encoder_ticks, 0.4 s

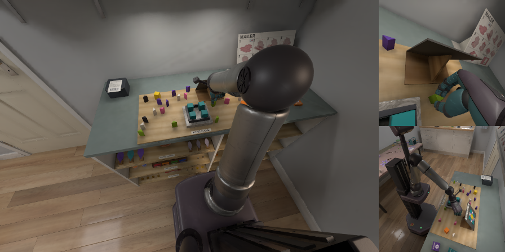R joints 16 18 7 108 -44 26 62, 545 -121 879, 0 0 -100, 80 -60 0, 12, tips 15 30 125, 24 56 126, 6 59 126, -10 40 66, -22 39 60. Torso joints 542. Base. Head -12 54. Camera 13 139 1418, 57 -12 -81, -20 -98 0
2225,2248,2125,3281,1552,2348,2751,12,15,30,125,24,56,126,6,59,126,-10,40,66,-22,39,60,542,0,0,2048,1915,2667

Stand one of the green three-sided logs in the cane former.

2230,2243,2131,3278,1562,2355,2738,0,16,38,123,23,53,125,6,58,124,-10,40,62,-20,39,56,542,0,0,2048,1914,2667
